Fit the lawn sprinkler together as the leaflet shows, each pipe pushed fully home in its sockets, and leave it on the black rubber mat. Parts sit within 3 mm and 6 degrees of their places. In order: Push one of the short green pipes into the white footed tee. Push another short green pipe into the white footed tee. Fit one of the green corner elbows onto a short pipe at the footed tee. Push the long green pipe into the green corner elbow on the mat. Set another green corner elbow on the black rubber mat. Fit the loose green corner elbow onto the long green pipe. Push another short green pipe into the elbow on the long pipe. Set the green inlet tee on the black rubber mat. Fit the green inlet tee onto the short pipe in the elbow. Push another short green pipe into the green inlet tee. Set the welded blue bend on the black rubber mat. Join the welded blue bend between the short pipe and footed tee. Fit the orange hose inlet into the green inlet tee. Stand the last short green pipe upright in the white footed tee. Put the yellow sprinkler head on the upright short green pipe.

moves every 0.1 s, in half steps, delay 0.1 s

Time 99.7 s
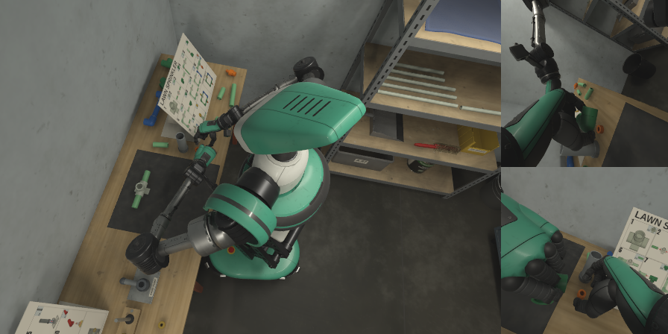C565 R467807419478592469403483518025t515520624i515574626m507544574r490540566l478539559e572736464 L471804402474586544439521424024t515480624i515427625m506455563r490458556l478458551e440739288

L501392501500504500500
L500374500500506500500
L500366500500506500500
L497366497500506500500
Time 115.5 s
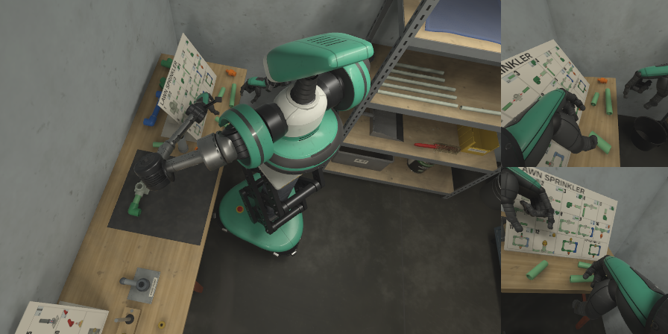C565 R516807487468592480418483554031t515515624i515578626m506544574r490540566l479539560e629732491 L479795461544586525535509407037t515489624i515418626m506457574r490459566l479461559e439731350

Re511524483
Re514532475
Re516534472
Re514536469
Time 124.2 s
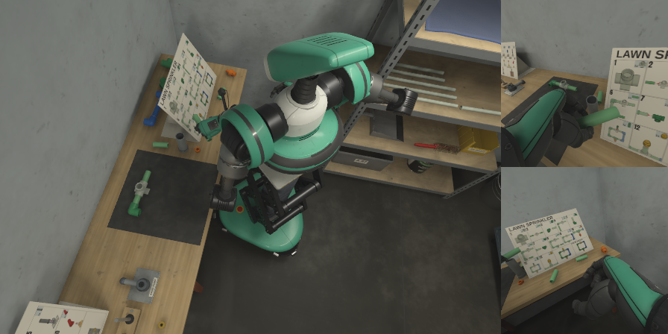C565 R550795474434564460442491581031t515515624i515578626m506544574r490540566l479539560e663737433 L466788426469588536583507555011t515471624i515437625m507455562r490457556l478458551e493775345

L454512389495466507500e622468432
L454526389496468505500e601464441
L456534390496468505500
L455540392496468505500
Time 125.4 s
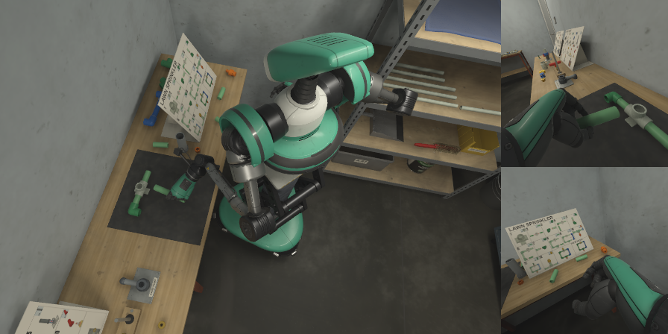C565 R550794475434564460442491581031t515515624i515578626m506544574r490540566l479539560e663737433 L437809357451587503534516593011t515471624i515437625m507455562r490457556l478458551e523756316

L457548414497484501500e490502498
L462548438497488501500e485510505
L466546461498492499500e481514510
L478540480e481514510
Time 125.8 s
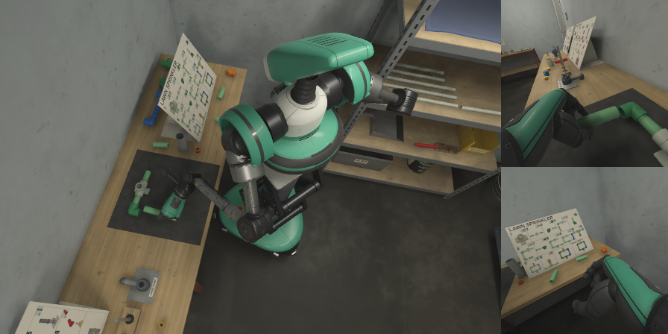C565 R550794474434564460442491581031t515515624i515578626m506544574r490540566l479539560e663737433 L428819341451587497524517596011t515471624i515437625m507455562r490457556l478458551e521756315

L485530494500498500500
L495516502
L499504502
hold
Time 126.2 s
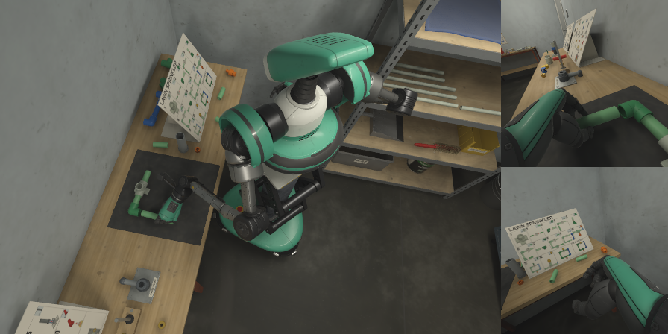C565 R550795474434564460442491581031t515515624i515578626m506544574r490540566l479539560e663737433 L425825340451587496523517596011t515471624i515437625m507455562r490457556l478458551e518759317

L500500500
hold
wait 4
L495502507499496497500
L489506511498492495500
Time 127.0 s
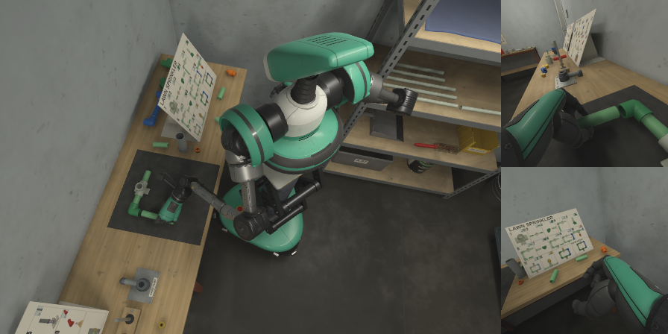C565 R550795474434564460442491581031t515515624i515578626m506544574r490540566l479539560e663737433 L425825340451587496523517596011t515471624i515437625m507455562r490457556l478458551e518759317

L487506510500492496500
L490502504
L490500503
L491498501
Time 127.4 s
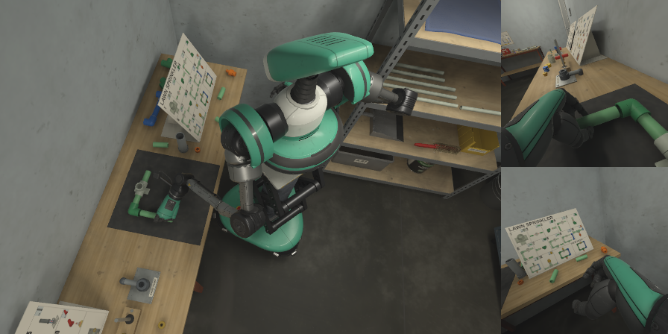C565 R550795475434564460442491581031t515515624i515578626m506544574r490540566l479539560e663737433 L423826341453588493519517597011t515471624i515437625m507455562r490457556l478458551e515762320

L491498501
L493500501
L495500502
hold
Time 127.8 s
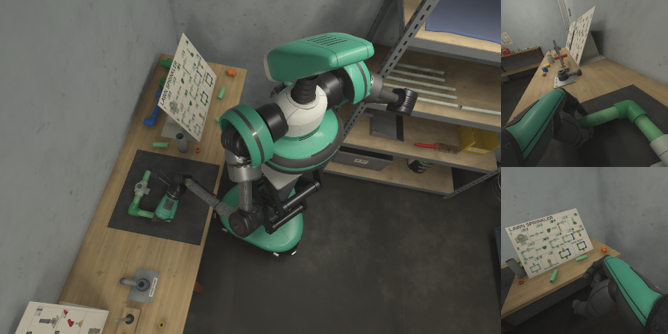C565 R550795474434564460442491581031t515515624i515578626m506544574r490540566l479539560e663737433 L421826342453588493519517597011t515471624i515437625m507455562r490457556l478458551e513763321

hold
hold
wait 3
L493500501
L488500502
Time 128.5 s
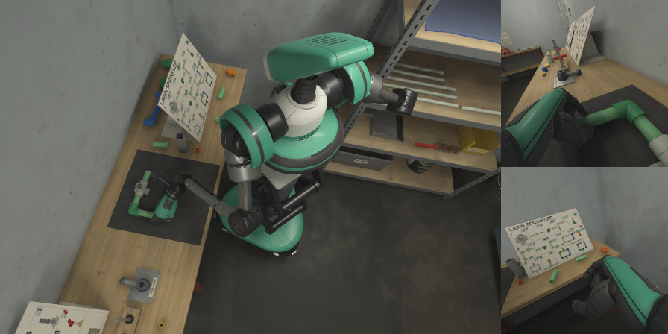C565 R550795474434564460442491581031t515515624i515578626m506544574r490540566l479539560e663737433 L421826342453588493519517597011t515471624i515437625m507455562r490457556l478458551e513763321

L486500503
L488500502
L493498501
L497498501
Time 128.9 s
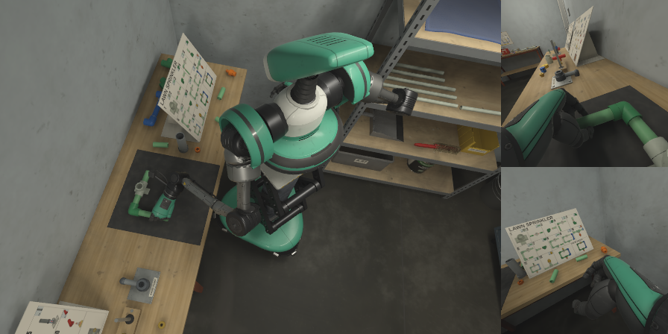C565 R550795474434564460442491581031t515515624i515578626m506544574r490540566l479539560e663737433 L418826342453588493519517597011t515471624i515437625m507455562r490457556l478458551e511764322

hold
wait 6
Lt501494499i501506499
L500500500t499500500i500501500
Lt500501500i500499500
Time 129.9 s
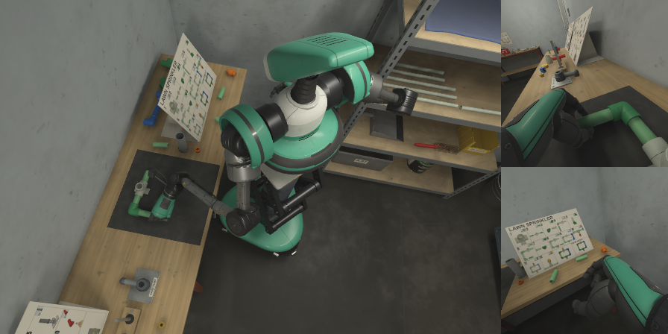C565 R550795474434564460442491581031t515515624i515578626m506544574r490540566l479539560e663737433 L418826342453588493519517597011t515472624i515437625m507455562r490457556l478458551e511764322

Lt500502500i500499500
Lt500502500i500498500
Lt500502500i500497500
Lt500503500i500495500m500501503r500502502l500501502
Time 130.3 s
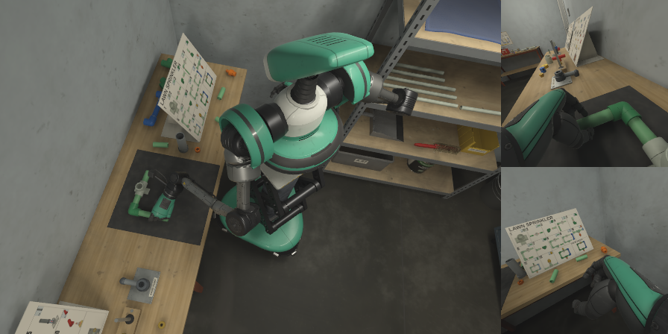C565 R550795474434564460442491581031t515515624i515578626m506544574r490540566l479539560e663737433 L418826342453588493519517597014t515474624i515435625m507455562r490457556l478458551e511764322

Lm500502507r500503504
Li500497500m500502507r500502507l501502505
Lm500501507l500501504
L506492500t501503500i500497500m500500505r500501503l500500503
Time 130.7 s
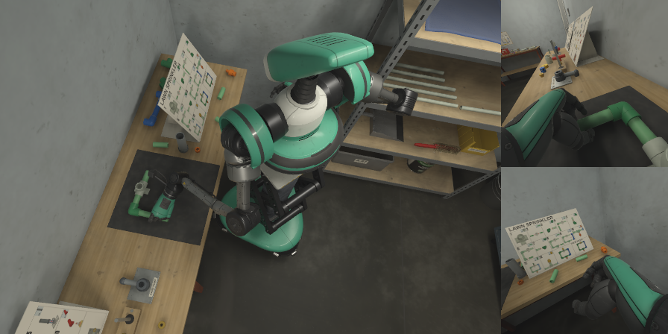C565 R550795474434564460442491581031t515515624i515578626m506544574r490540566l479539560e663737433 L418826342453588493519517597018t515477624i515430625m507457569r490460560l478460554e511764322

L517480500i500497500r500500502l500500502
L529466498500506500500t500503500r500500502e523476475
L536450497499516502500r500500502l501500501e534456458
L535436494501528503500l501500501e543432442
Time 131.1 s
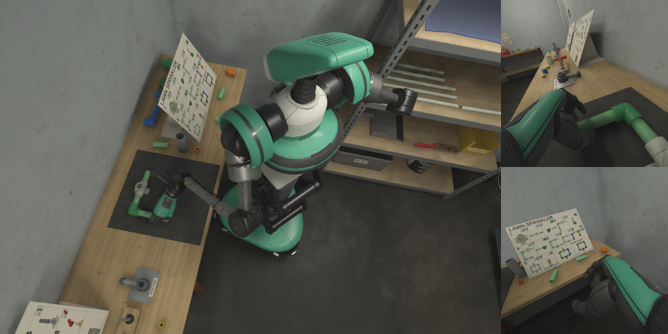C565 R550795475434564460442491581031t515515624i515578626m506544574r490540566l479539560e663737433 L421822342453588494520517596023t515479624i515426626m507457573r490460564l478460558e514762320

L530422495504542501500m499500501r500500501e550408434
L521414496504552501500l500501501e557394439
L512416498506556502500e589416475
L504420501506558500500e619458526
